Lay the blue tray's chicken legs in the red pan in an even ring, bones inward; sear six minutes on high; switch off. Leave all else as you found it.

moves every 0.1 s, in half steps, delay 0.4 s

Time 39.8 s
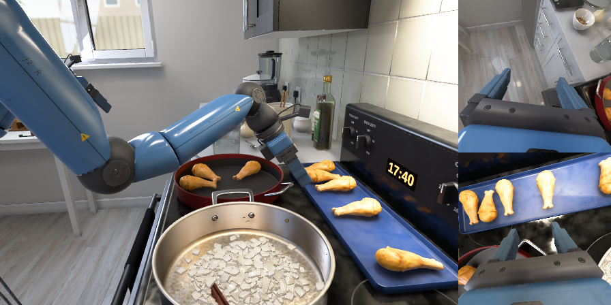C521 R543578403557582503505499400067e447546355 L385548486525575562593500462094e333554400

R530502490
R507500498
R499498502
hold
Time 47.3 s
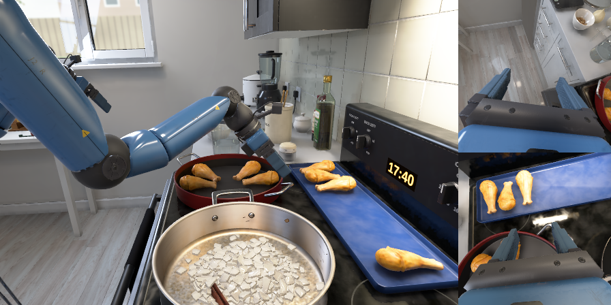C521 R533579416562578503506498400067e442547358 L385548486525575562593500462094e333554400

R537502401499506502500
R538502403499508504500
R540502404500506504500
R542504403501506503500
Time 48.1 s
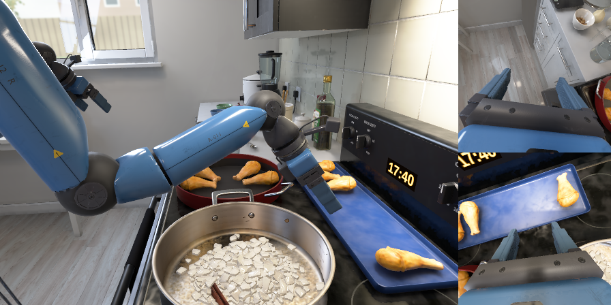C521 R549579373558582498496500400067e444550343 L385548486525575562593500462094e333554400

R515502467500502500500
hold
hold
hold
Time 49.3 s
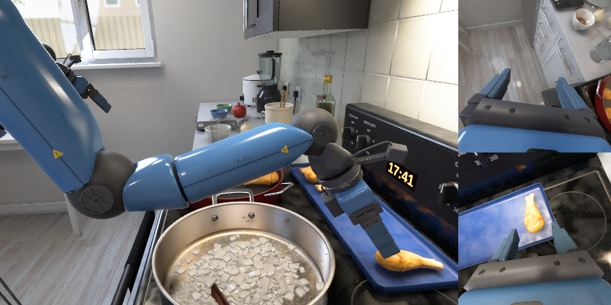C521 R563585349556583495491500400067e453547338 L384548486525575562593500462094e333554400

R518526498
R510516497
R503504499
hold
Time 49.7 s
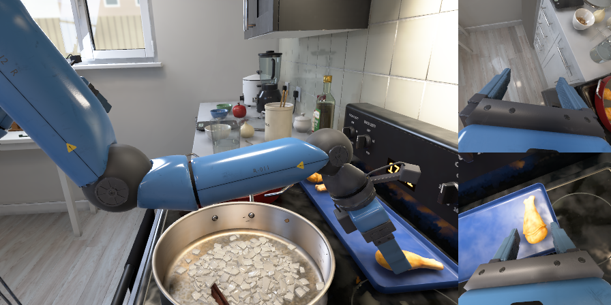C521 R569593349556583495490500400064e457545339 L385548486525575562593500462094e333554400

R498498499500500500496
hold
hold
R500500500500500500496
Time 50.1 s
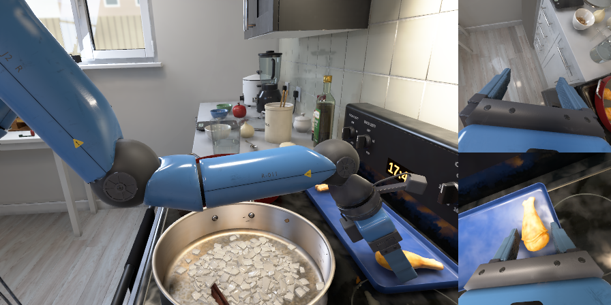C521 R572596349556583495490500400064e460544339 L385548486525575562593500462094e333554400

R500500500500500500496
R500500500500500500496
R500500500500500500496
R500500500500500500496
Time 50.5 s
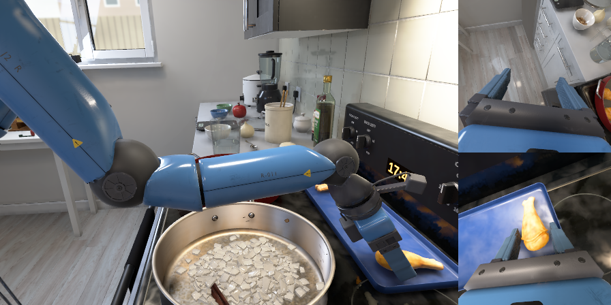C521 R571596349556583495490500400058e460544339 L384548486525575562593500462094e333554400

hold
R500500500500500500496
hold
R500500500500500500496
R500496500
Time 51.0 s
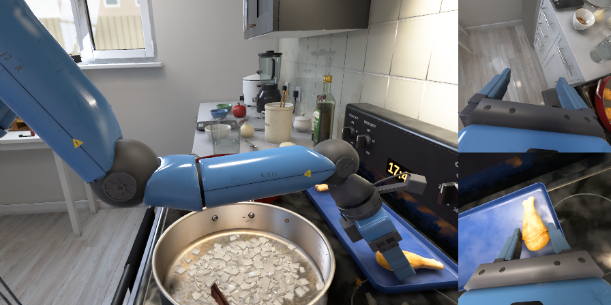C521 R571596349556583495490500400052e460544339 L384548486525575562593500462094e333554400

R497484501
R496468500
R493452502
R491440501
R493444502
R496460500
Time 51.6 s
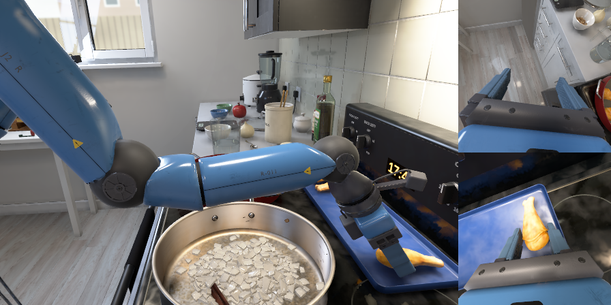C521 R571594349556583495490500400051e460544339 L385548486525575562593500462094e333554400

R498480499
R500494500
hold
R500498500
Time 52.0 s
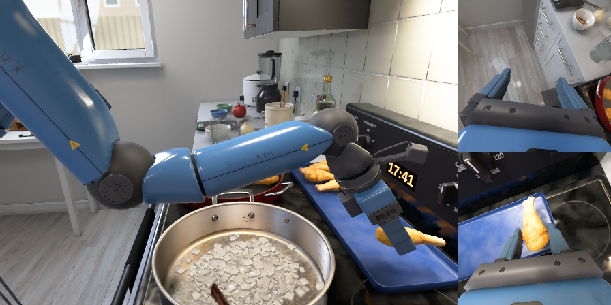C521 R569583349556583495491500400051e459544339 L384548486525575562593500462094e333554400

hold
hold
hold
R498498499
hold
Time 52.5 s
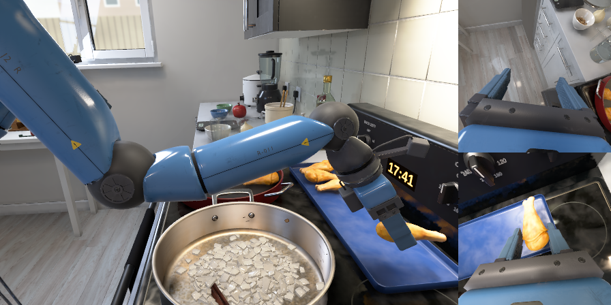C521 R569581349556583495490500400051e459544339 L385548486525575562593500462094e333554400

R500498500
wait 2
R478492517499496502500
R453486537500492506500
R430482552499488508500
R418478562501484509500
R412480566500482511500
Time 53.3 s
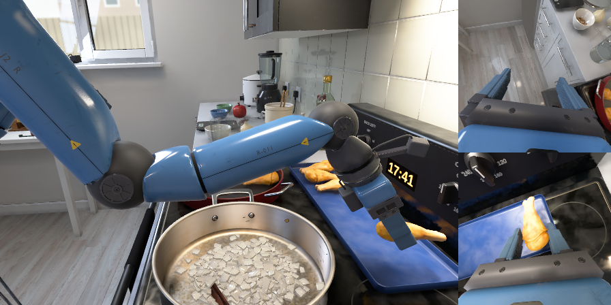C521 R569581350555583495491500400051e459544339 L385548486525575562593500462094e333554400

R412482566500482511500
R409486567500482511500
R409488567498480510500
R409490567497478512500
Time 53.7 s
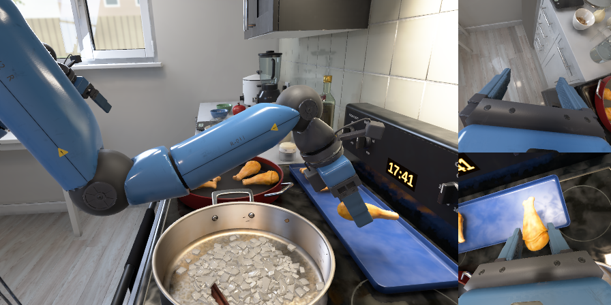C521 R553577362551586500501500400051e451548341 L385548486525575562593500462094e333554400

R409492567497478512500
R408494565498478510500
R408494565498478510500
R407496567496476509500
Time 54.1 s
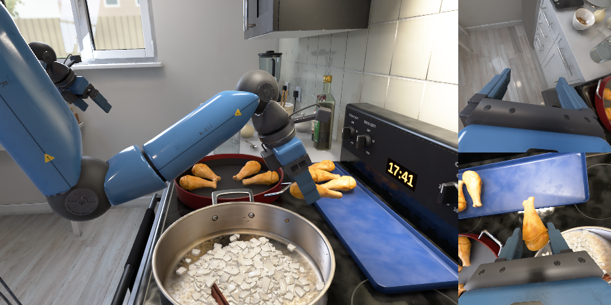C521 R534574377544590506516499401051e441551342 L385548486525575562593500462094e333554400

R407496567496476509500
R408500565496476509500
R408506565496476509500
R408516565496476509500
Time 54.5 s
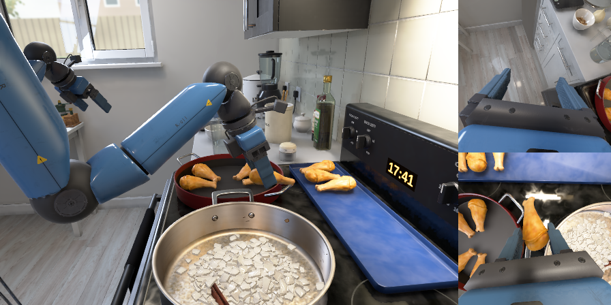C521 R514572391536593511532499405051e434553343 L385548486525575562593500462094e333554400

R411528562496476509500
R421546553496478509500
R435560541494482509500
R458570520497490507500
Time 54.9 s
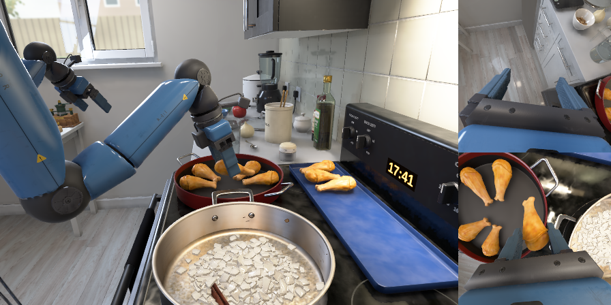C521 R493573406528595514549498413051e429553345 L385548486525575562593500462094e333554400

R480574503500496504500
R491562494
R496546494500500500510
R499524497
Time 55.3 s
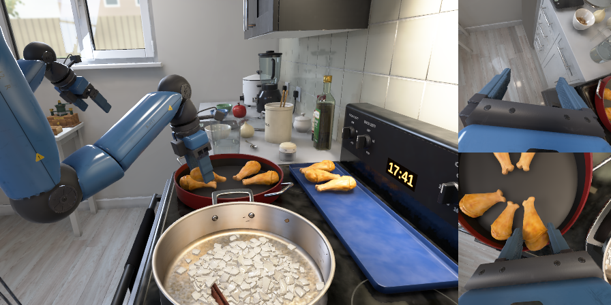C521 R478584416520597513561498421051e425554345 L384548486525575562593500462094e333554400

R500508500
hold
hold
hold
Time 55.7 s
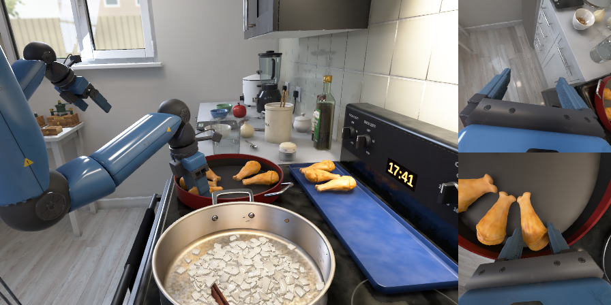C521 R476596415518597514562499421051e423554342 L385548486525575562593500462094e333554400

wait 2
R503474503
R512450507501500498500
R542448503505504493500
R572458498508508490503
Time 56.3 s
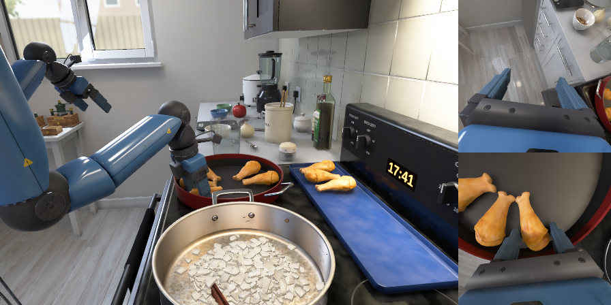C521 R476597416518597514562499421061e423554341 L385548486525575562593500462094e333554400

R592470495510510487500
R603478495510512485500
R607482495511512483500
R607480495512514481500
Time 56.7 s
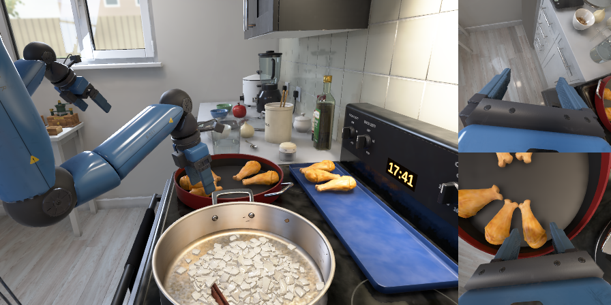C521 R480588416521597515561499420061e425554344 L384548486525575562593500462094e333554400

R605478496512514481500
R605476496510514480500
R605476494510512480500
R605476494509512482500
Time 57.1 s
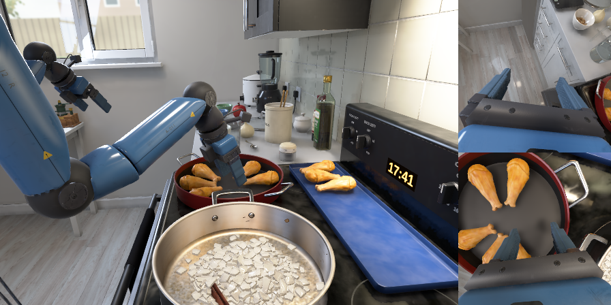C521 R502583415532592520554500416064e431553347 L385548486525575562593500462094e333554400

R605476494507512483500
R602478493506512485500
R585482492505510487500
R562486494504508489500
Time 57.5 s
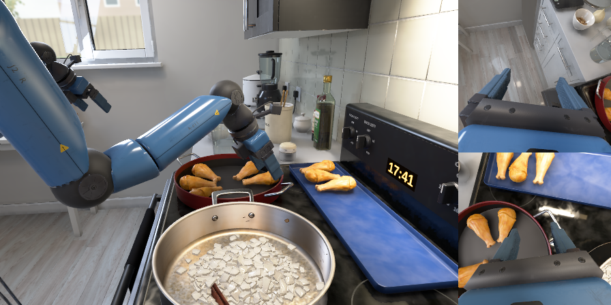C521 R525578414547585523545500411064e439550351 L384548486525575562593500462094e333554400

R533492498
R509496499
hold
hold
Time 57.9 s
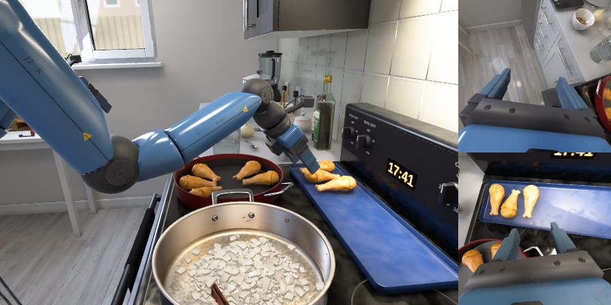C521 R547574412558579522537500407064e449546354 L385548486525575562593500462094e333554400

hold
B502502499
B507506497
B512510495
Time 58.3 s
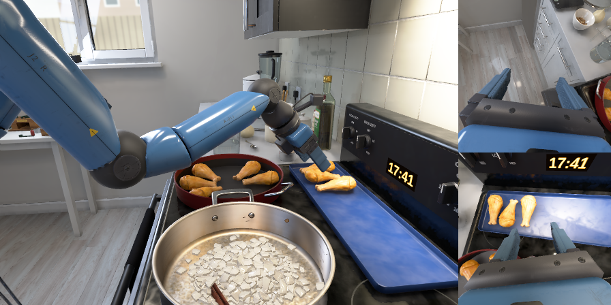C521 R551573412560577522535500406064e451545355 L385548486525575562593500462094e333554400

B516514493
B520517491
B524521489
B528523488
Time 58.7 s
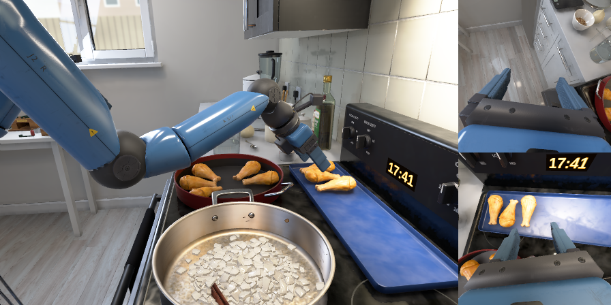C521 R551573412560577522535500406064e451545356 L385548487525575562592500462094e333554401

B531526487
B533527485
B534529484
B535529484
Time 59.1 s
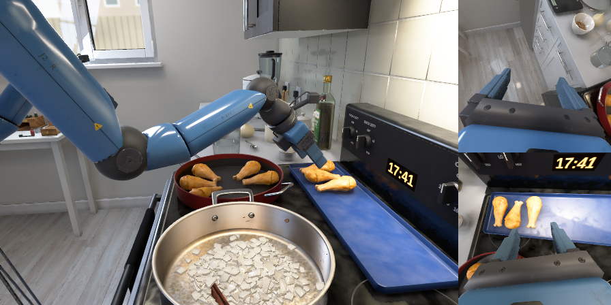C521 R551573419561577520532500405064e450545365 L387548498527575561591500459094e333554413

B536530484
B536530484
B535529485
B533528485
